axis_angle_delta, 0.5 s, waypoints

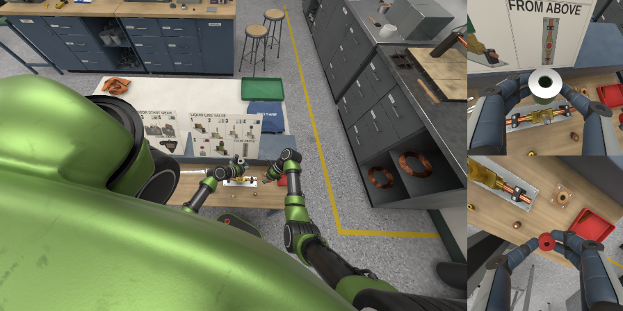R 443 -19 932, 0 0 -100, 88 -48 0, 18, tips 0 -17 144, 12 17 146, -12 19 146. L 440 176 969, 69 10 -72, 23 -97 9, 38, tips 0 28 145, 12 -27 147, -12 -28 146. Base. Head 29 63. Camera 88 31 1818, 40 22 -89, 48 -88 0

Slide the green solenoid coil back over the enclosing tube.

right position: 0.0 0.0 0.0; gripper: 0.3; thumb: 0.0 1.0 -0.3; index: 0.0 -0.8 -0.3; middle: 0.0 -1.1 -0.4
left position: -4.8 -2.8 -0.6; rotation: 0.47 -0.72 -0.50 13.4; gripper: 2.3; thumb: 0.0 -1.6 -0.5; index: 0.0 1.5 -0.4; middle: 0.0 1.4 -0.4
base: 0.0 0.0 0.0
